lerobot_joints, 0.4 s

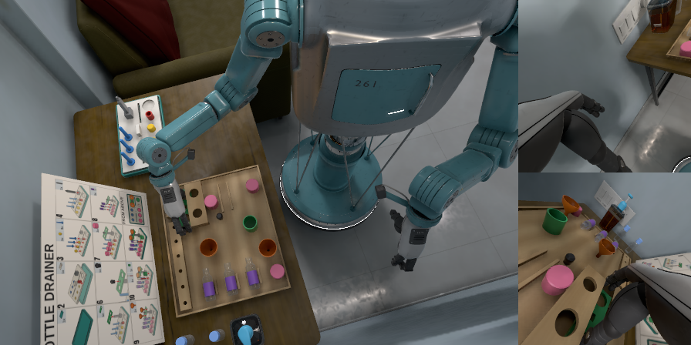R joints -6 16 49 97 50 -78 -55, 309 -514 774, 0 -1 -100, 98 18 0, 93, tips 15 -7 124, 24 101 126, 6 101 125. L joints 37 8 -48 107 14 -108 51, 421 37 881, -28 0 -96, -96 0 28, 96, tips 15 12 123, 21 -106 124, 4 -106 125. Torso joints 329. Base. Camera 592 -231 1717, -39 -6 -92, 1 100 -7
{"right_j1.pos": -6.4, "right_j2.pos": 15.9, "right_j3.pos": 49.0, "right_j4.pos": 97.1, "right_j5.pos": 49.9, "right_j6.pos": -77.9, "right_j7.pos": -55.1, "right_grip.pos": 96, "right_thumb_x.pos": 14.9, "right_thumb_y.pos": -6.8, "right_thumb_z.pos": 124.3, "right_index_x.pos": 23.7, "right_index_y.pos": 100.7, "right_index_z.pos": 125.5, "right_middle_x.pos": 6.0, "right_middle_y.pos": 100.7, "right_middle_z.pos": 125.1, "left_j1.pos": 37.2, "left_j2.pos": 7.8, "left_j3.pos": -47.6, "left_j4.pos": 107.3, "left_j5.pos": 13.6, "left_j6.pos": -108.0, "left_j7.pos": 51.0, "left_grip.pos": 100, "left_thumb_x.pos": 15.2, "left_thumb_y.pos": 12.0, "left_thumb_z.pos": 123.1, "left_index_x.pos": 21.2, "left_index_y.pos": -105.6, "left_index_z.pos": 124.2, "left_middle_x.pos": 4.1, "left_middle_y.pos": -106.2, "left_middle_z.pos": 125.3, "t1.pos": 329.4, "forward.pos": 0.0, "left.pos": 0.0, "turn_left.pos": 0.0}

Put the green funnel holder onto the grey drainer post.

{"right_j1.pos": -6.2, "right_j2.pos": 15.8, "right_j3.pos": 48.8, "right_j4.pos": 96.0, "right_j5.pos": 50.1, "right_j6.pos": -77.2, "right_j7.pos": -55.7, "right_grip.pos": 96, "right_thumb_x.pos": 14.8, "right_thumb_y.pos": -6.5, "right_thumb_z.pos": 124.4, "right_index_x.pos": 23.7, "right_index_y.pos": 100.6, "right_index_z.pos": 125.5, "right_middle_x.pos": 6.0, "right_middle_y.pos": 100.9, "right_middle_z.pos": 125.1, "left_j1.pos": 37.2, "left_j2.pos": 7.8, "left_j3.pos": -47.6, "left_j4.pos": 107.2, "left_j5.pos": 13.6, "left_j6.pos": -108.0, "left_j7.pos": 51.0, "left_grip.pos": 100, "left_thumb_x.pos": 15.2, "left_thumb_y.pos": 12.0, "left_thumb_z.pos": 123.1, "left_index_x.pos": 21.2, "left_index_y.pos": -105.6, "left_index_z.pos": 124.2, "left_middle_x.pos": 4.1, "left_middle_y.pos": -106.2, "left_middle_z.pos": 125.3, "t1.pos": 329.4, "forward.pos": -0.1, "left.pos": 0.2, "turn_left.pos": 0.0}
